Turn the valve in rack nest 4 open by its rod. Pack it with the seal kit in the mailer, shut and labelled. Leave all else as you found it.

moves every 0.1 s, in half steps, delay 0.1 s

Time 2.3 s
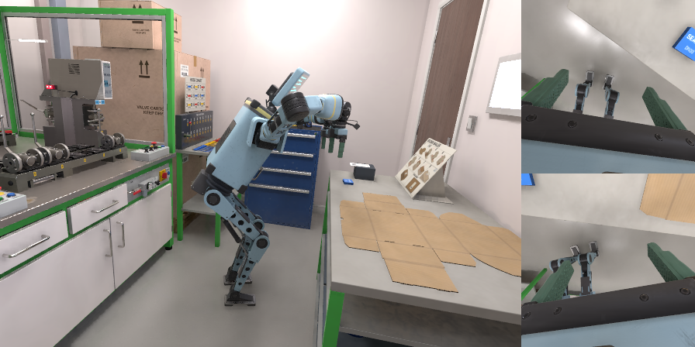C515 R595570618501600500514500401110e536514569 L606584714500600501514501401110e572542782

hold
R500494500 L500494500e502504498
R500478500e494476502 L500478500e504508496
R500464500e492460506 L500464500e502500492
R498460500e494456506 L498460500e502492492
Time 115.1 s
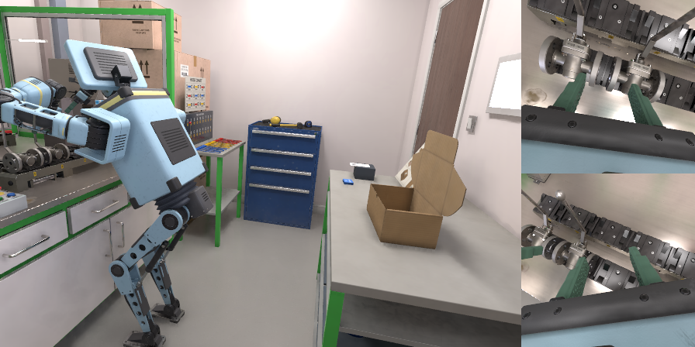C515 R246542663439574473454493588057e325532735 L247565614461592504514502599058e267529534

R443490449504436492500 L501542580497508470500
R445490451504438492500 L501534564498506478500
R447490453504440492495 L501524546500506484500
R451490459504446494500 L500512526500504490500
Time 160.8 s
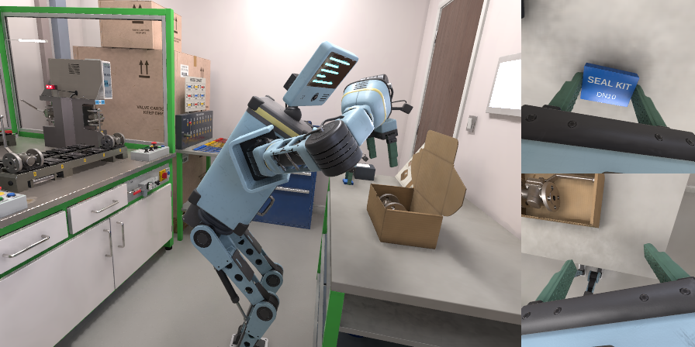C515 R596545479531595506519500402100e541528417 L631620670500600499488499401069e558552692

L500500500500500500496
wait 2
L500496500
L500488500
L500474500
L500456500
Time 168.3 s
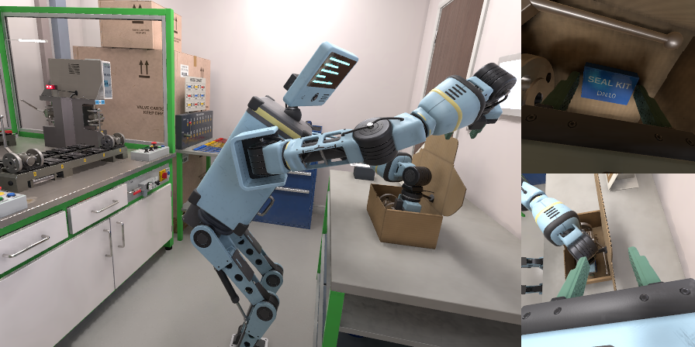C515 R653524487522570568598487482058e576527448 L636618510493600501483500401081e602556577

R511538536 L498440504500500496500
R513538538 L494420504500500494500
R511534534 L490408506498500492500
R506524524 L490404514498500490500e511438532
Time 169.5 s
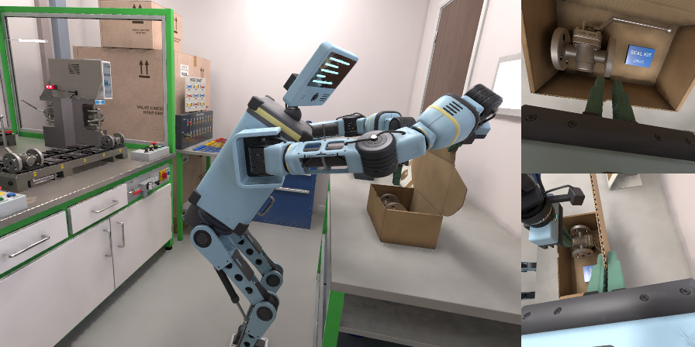C515 R657536497521570568598487483002e578535448 L635579535507600497474499403006e609533611

R498500502498500494500 L520494600496524488500
R494502502496500480500 L520492598496524490500
R490504502493500464500e467524443 L518492598496524490500e474506604
R486508504491500450500 L520492600494526488500e468506601
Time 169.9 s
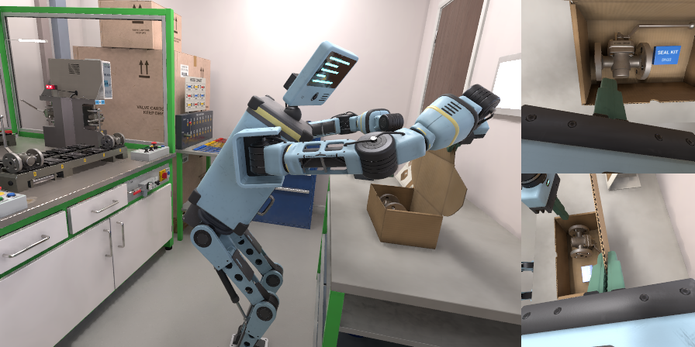C515 R656536498525569567597481483002e576536445 L639577557515598491457498410000e607534634

R482512504489500440500 L522490598492528488500
R482514504489500434500 L528486590488532488500
R484518504489500434500 L533486583482536486500
R484520504489500434500 L537482579476540486500
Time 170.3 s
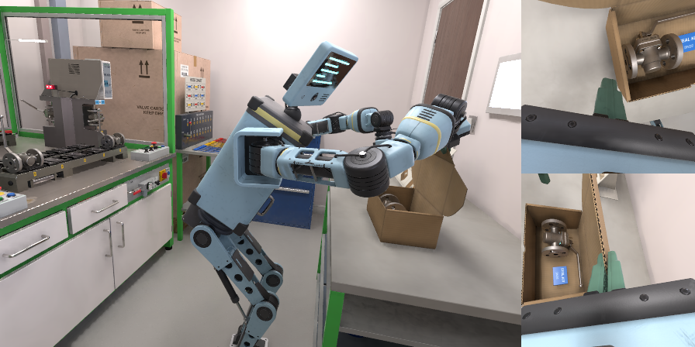C515 R652537498552558562581443485002e566545430 L643575577521596481439498421000e599537656

R486522504487498436500 L537480577474542486500
R490524504487498436500e449544465 L541478571474544486500e459522553
R492524504489498436500 L545478561474546484500
R492524504489498436500 L555480533474546484500
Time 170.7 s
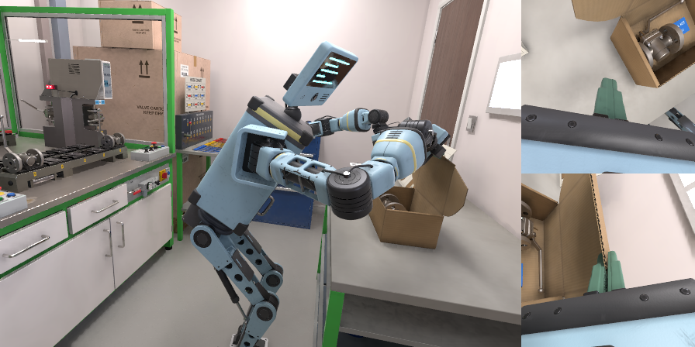C515 R649541499575532558544411492002e554555421 L651570594520588457417492445000e588544671

R494524504487498438500 L564484503474544486500
R498522504489496440500 L572486477474542486500
R500520504489496444500 L571488465476540486500
R500516506491496454500 L563496459480534488500
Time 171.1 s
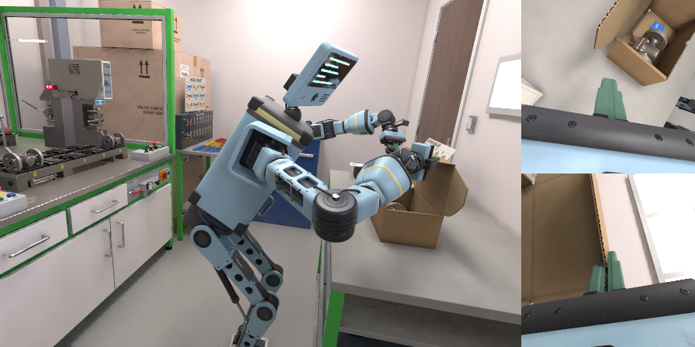C515 R648546499583500556500400500002e547569419 L664566597511575435403493477000e593548666

R498512506493496466500 L555502453482528488500
R498504506496496488500 L537518449488520492500e535506429
R500496504500496510500 L517534448494510496500e519510458
R500486504505496532500 L505544448
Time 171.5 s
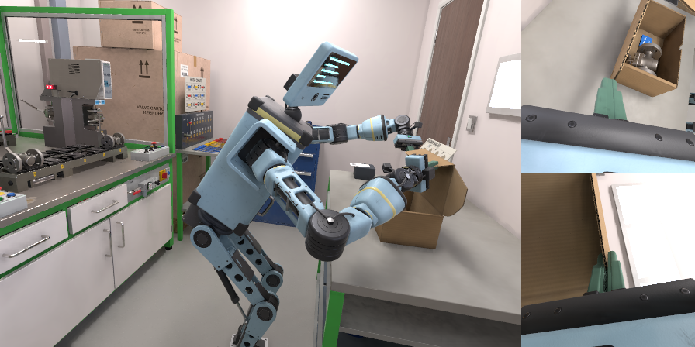C515 R648549498581483556477403504002e545581422 L676567587500565424400499499000e604550649

R500480504509498548500 L501546448
R502478502511498556500e518408488 L499540452
R506478504513498560500 L495542446
R508480506513496558500 L499530460
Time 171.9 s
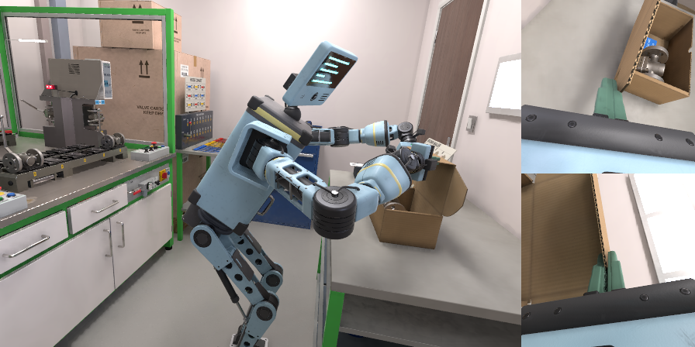C515 R648545498583508556511401498002e547563418 L677574579500564423400500500000e605553645

R508482500511500556510 L504506496
R506486500509500546508 L500498504
R506486498507502536519
R502488494504502526500
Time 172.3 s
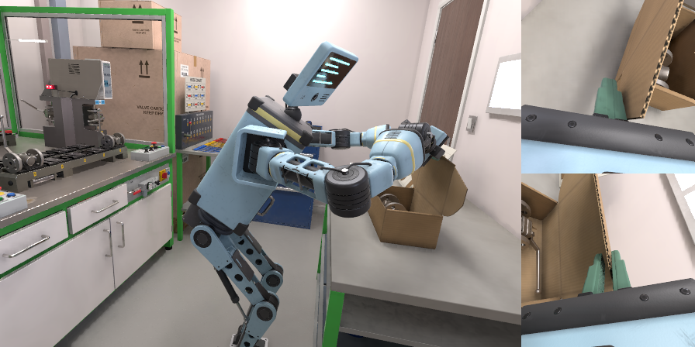C515 R649541499572536559550414491010e554552421 L677578574500564424400500500000e606555643

R496486492504500516500
R482480480502500508500 L500500500
R465474465500500506500
R459474447504500510500
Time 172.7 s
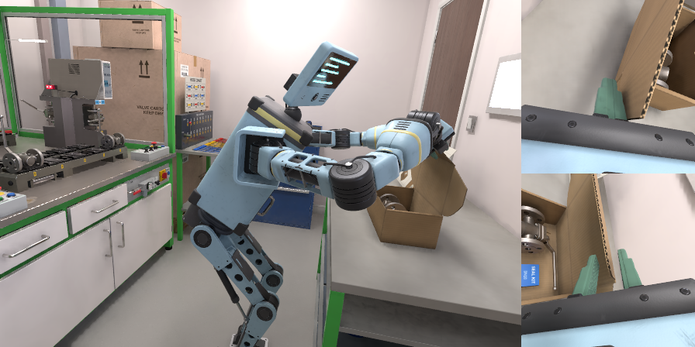C515 R648538497567544560562422489030e556548422 L677578574500565424400500500000e606555643

R463480433506502518490e462488477
R477498418510504528500e466490481
R488510410513506536484
R498524408515506540500
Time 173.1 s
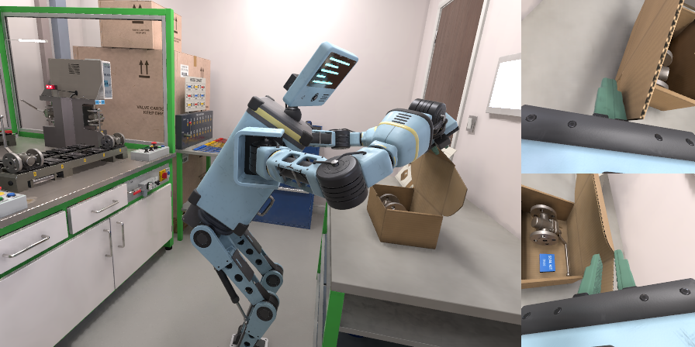C515 R640534483561550561571432484020e548546417 L677578574500565424400500500000e606555643

R506532414517506542494
R519550428517506544500
R533564447515506542500
R543576461515508542500
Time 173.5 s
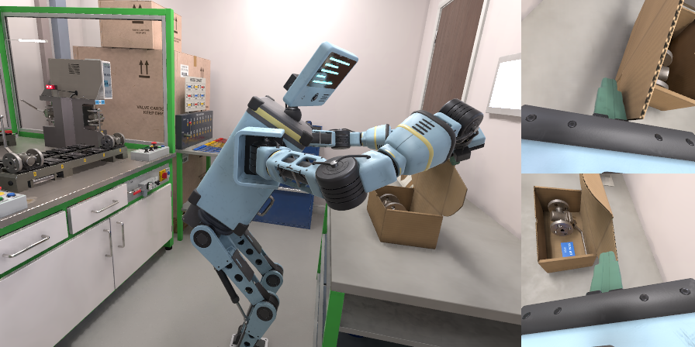C515 R642541464547559565588459474000e549547418 L677578574500565424400500500000e606555643

R547580469515508542500e555500539
R544578479513506538500e557500545
R540570493511506530500
R532564515506504518500
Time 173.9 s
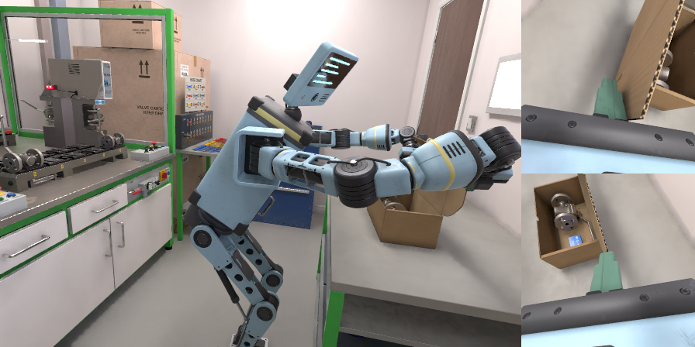C515 R651558457531564571594491467000e561548426 L677578574500565424400500500000e606555643

R525552536502502508500
R521546546
R519544548
R517536542
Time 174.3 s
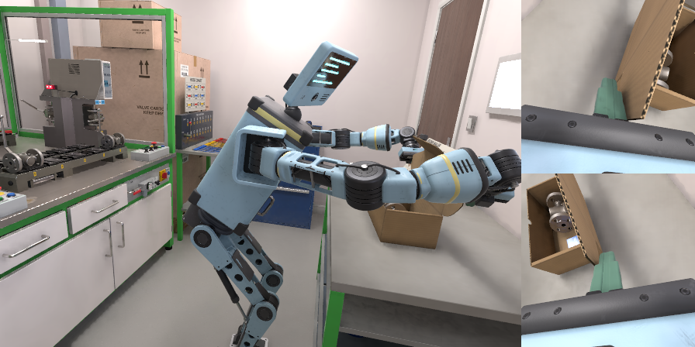C515 R657570464526564572594500466000e568552432 L677578574500565424400500500000e606555643

R510526528
R506512514
R502504506
hold
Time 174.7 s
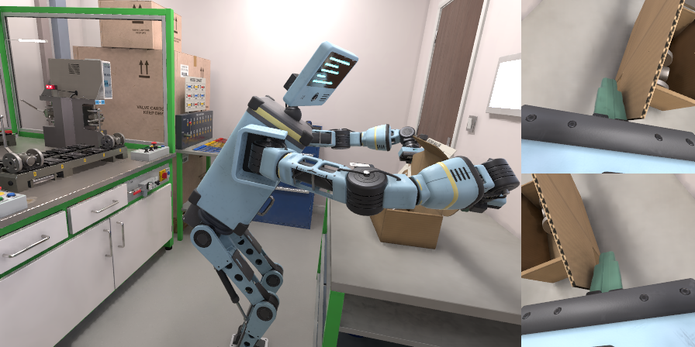C515 R659576470526564572594500466000e569556434 L677578574500565424400500500000e606555643

hold
R492500500 L494500502
R484500500 L486500504
R478500498 L480500508
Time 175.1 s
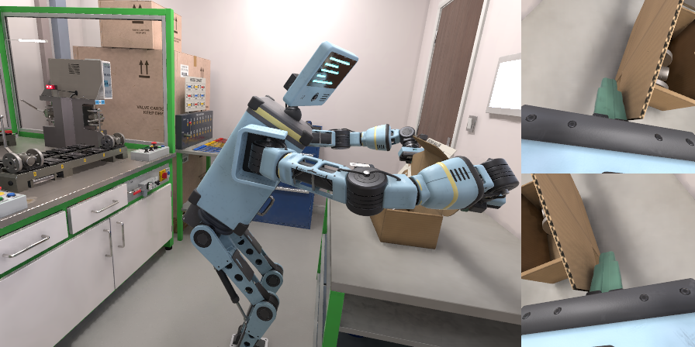C515 R659576471526564572594500465000e568556433 L676578574500565424400500500000e606555644

R476500498500500500510 L478500510500502500510
R476500502500498500509 L478500506500502500509
R480500504500498500516e484498484 L478500502500502500524
R482500508500494500500 L480500498500506500500
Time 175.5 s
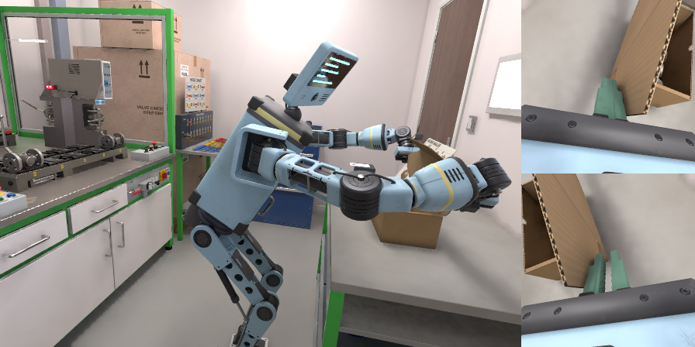C515 R654576471526564572594500466008e564557429 L672578575499565424400500501000e603557649

R484496512500492500524 L482496496500510500540
R486494518500488500500 L482494488500512500500
R488488524500486500518 L482490482500512500540e506490490
R493482532502486500500 L480482474500514500526e510486482
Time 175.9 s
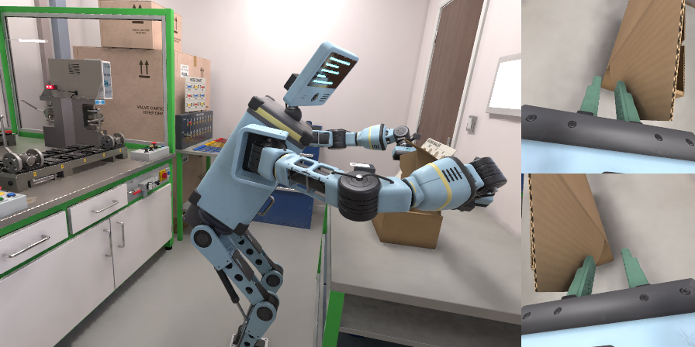C515 R651576473522564573596500471040e563557428 L668578574495565424400500507029e603557650

R495478536502486500511 L481478470500516500521e512488474
R499476540500484500500 L483476464498516500500e515486468
R501472542500484500505 L483472462498516502505
R503470542500484500500 L485470460500516500500
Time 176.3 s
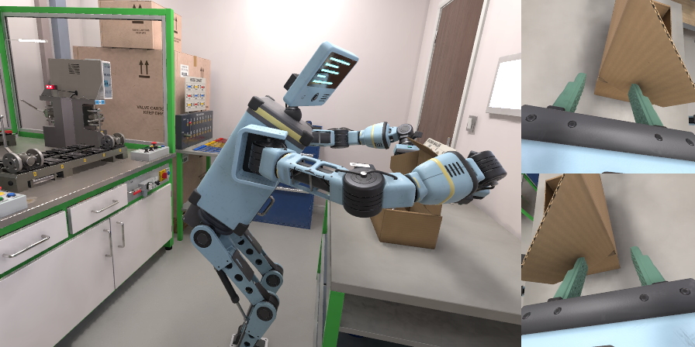C515 R650572480514564575598499482065e567555432 L665574568487565425402500517064e605554645

R503470542502484500500 L487472460500516500500
R505474538502488500500 L489474462498512500500
R503476532500490498500 L491478470498510500500
R496478522500496494500 L490480482498504494500
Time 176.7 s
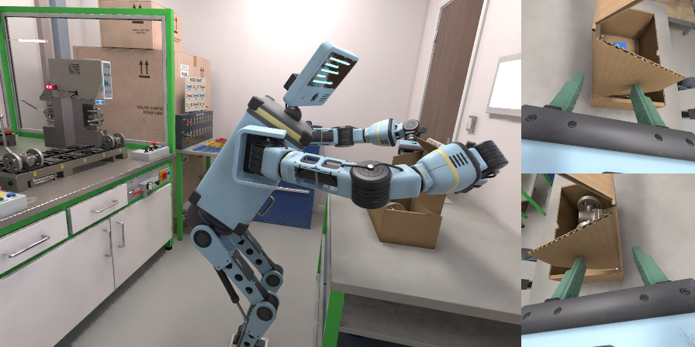C515 R651567488506564576600499493069e573552438 L662569560479565427404500528069e608551636

R490484512498500490492 L486484494498500490493
R480488506498502486500 L478488502498498486500
R472492506498502482488e463502457 L472492504496498480494
R468494505498500478500e453508453 L468492507496500476500
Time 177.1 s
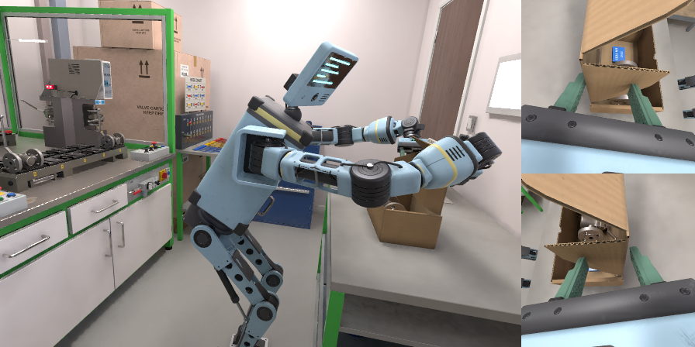C515 R649563491509565575600492495062e571552436 L659565558482565427405507530062e607551639

R464496507496500474500 L464492509496502476500
R464502509496498474500 L462498507494502474497
R466506509496496474500 L464506505494504474500
R470512507494492474500 L466512505496508474500e479508540
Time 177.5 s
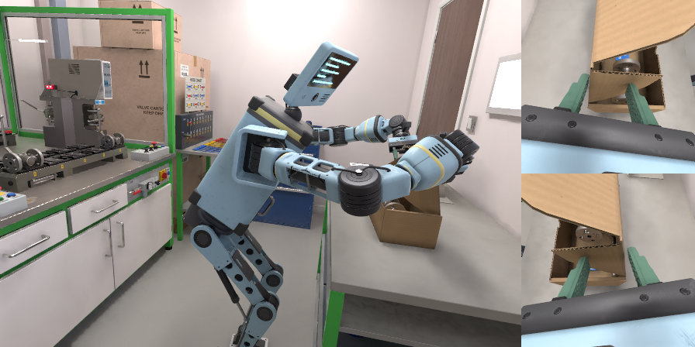C515 R642563492521565573596474496057e562554427 L653565559494566425408525529055e603553651

R472516506492490476500 L468516503500512474500
R476520506490484478500 L470518501504518474500
R478520506488480480500 L472520500506522476500
R480520504486480482500 L478522500506522478503
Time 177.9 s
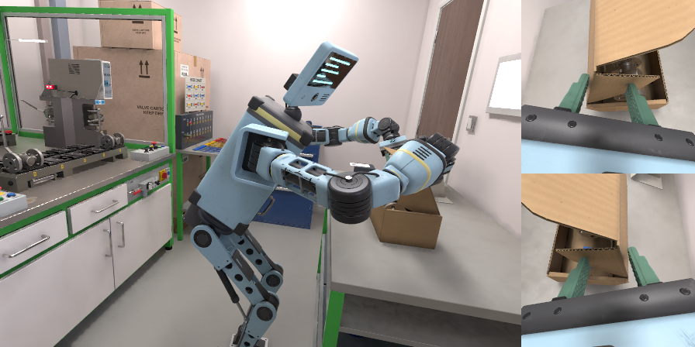C515 R636566494527565571590456506057e556557422 L647568560501566425417543536055e599555658

R482520502486482482500 L482524502508520478500
R484520494488484484500 L486524508508518480500
R486516488488486484500 L488522514508516482497
R488514486490488486500 L492520518506512484500
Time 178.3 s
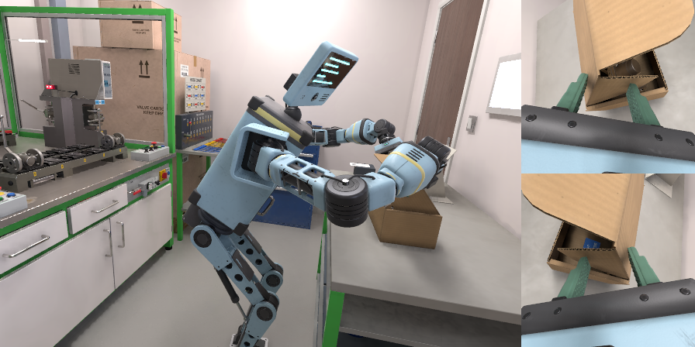C515 R632570494527569568581446523057e553559421 L643572561502569427431554549058e597556660

R492510490492492490500 L496514518506508488500
R496506494
L500504504
R500500498
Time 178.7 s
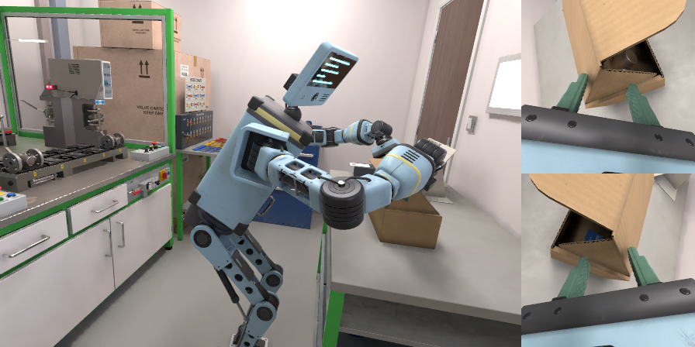C515 R630573491528571565575442531057e551559419 L642574564504571430440558555057e596557662

hold
hold
hold
R496490492e496486496
R492478482
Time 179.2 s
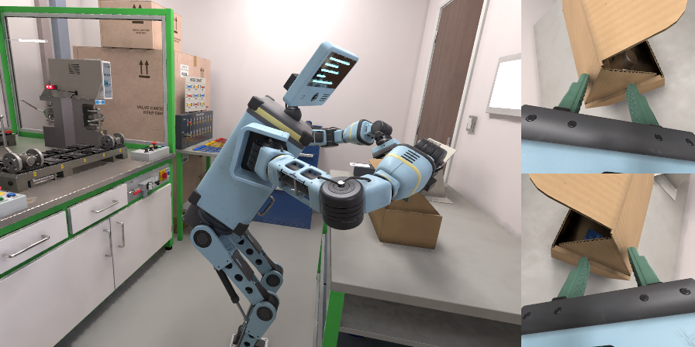C515 R630573491528571565576442531057e551559419 L642574564504571430440558555056e596557662

R488468476502504506500
R486466476504508512500
R486468482508512520500
R488470490512516526500
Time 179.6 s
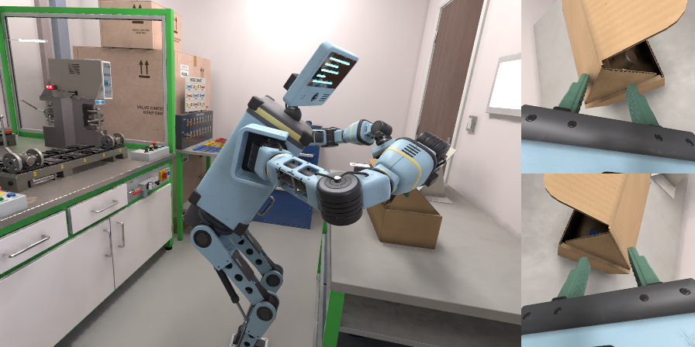C515 R627567487527571565579445527057e548556417 L642574564504571430440558555056e596557662

R488472494512518528500
R488472494512520528500
R488472496510518528500
R490472500512518528500
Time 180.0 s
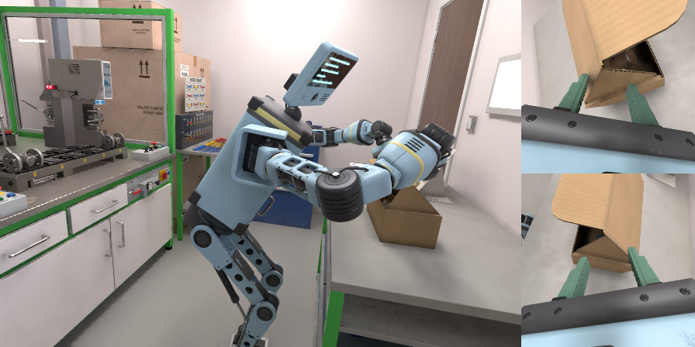C515 R625560484522569569591460512057e548553417 L642574564504571430440558555056e596557662

R492472512512518528500
R494468524512518528506
R495466534512520528500e516482510
R497468538510518528512e518478512
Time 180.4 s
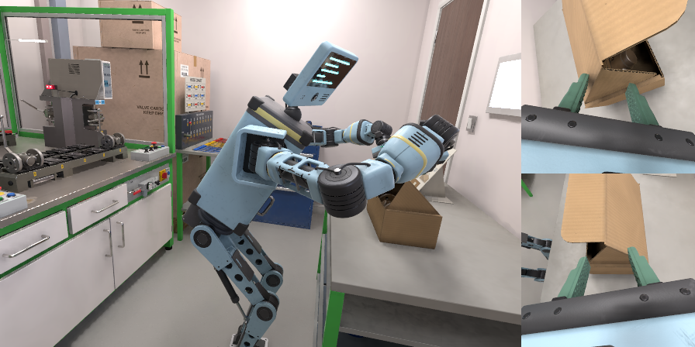C515 R623554487517567572598480496057e550551418 L642574564504571430440558555056e596557662

R501476548510516524500e522482514
R505488556508512518513
R507506562504506510500
R509518560
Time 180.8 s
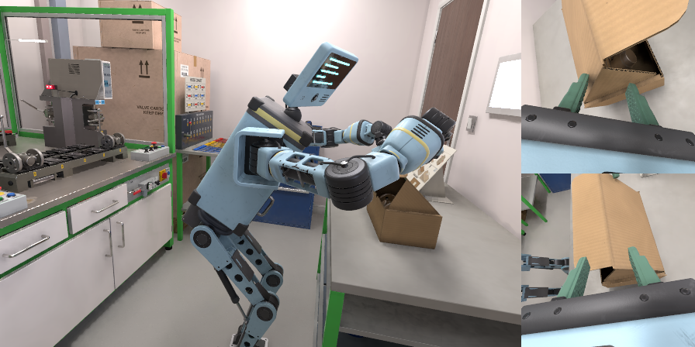C515 R623549497514565575599499483065e555548421 L642575564504571430440558555056e596558662

R503534542
R498536518
R498538504
R500538500500500500507
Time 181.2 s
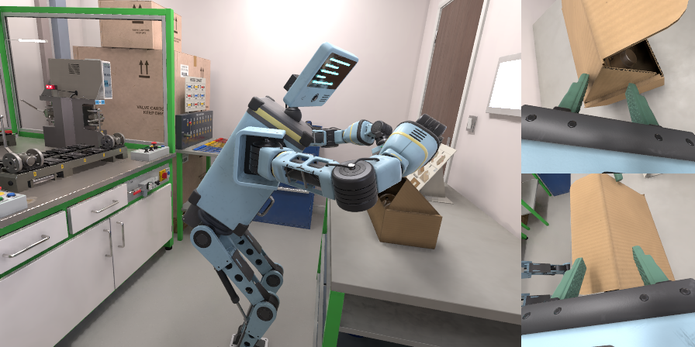C515 R623555506514564575598500482070e558550423 L642575564504571430440558555055e596557662

R506538498e496512498
R512538498500500500509e496510498
R516538496
R516542496500500500507
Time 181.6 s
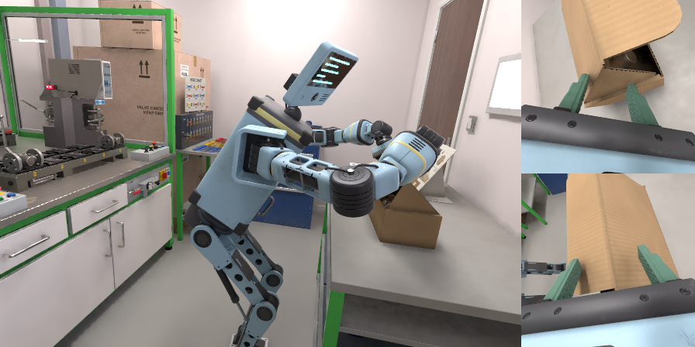C515 R625563506514564575598500482085e557553423 L642574564504571430440557555055e596557662

R520538496
R522536496500500498504
R524534496 L502496504
R524536496 L502492508
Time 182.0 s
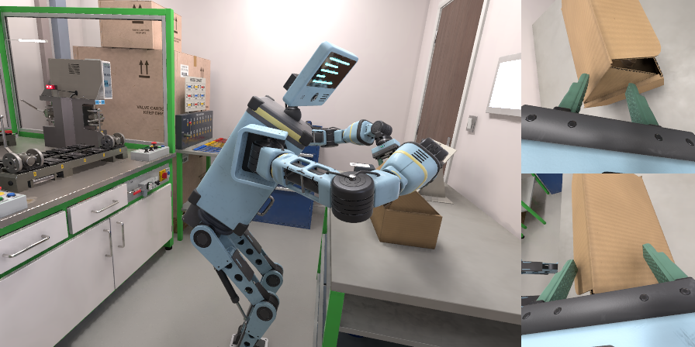C515 R628570505513564576599500483097e558557424 L642575564504571430440557555055e596557662

R522536496 L500480522
R516536496498502498506 L501470534500502498500
R506534498 L507468542498500490500e480486526
R498530500 L513476542494500482495e473490534
